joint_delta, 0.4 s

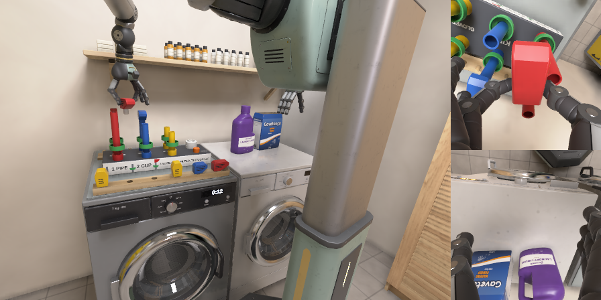R joints -24 110 19 143 -72 6 61, 325 -351 302, 0 -1 -100, 0 100 -1, 126, tips 0 -75 145, 23 74 147, 0 74 147, -23 74 147. L joints 111 47 -118 88 -71 9 48, 616 343 313, 15 0 -99, -13 99 -2, 27, tips 0 25 144, 23 -77 145, 0 -20 146, -23 -78 145. Torso joints 926. Base. Camera -321 548 409, 75 -58 -30, -59 -80 6

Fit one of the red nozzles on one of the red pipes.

R502499499501499500501500i500500500m500500500r500500500 L500423473319519583239485t500475490i500500500m500536481r500500500 B500500500
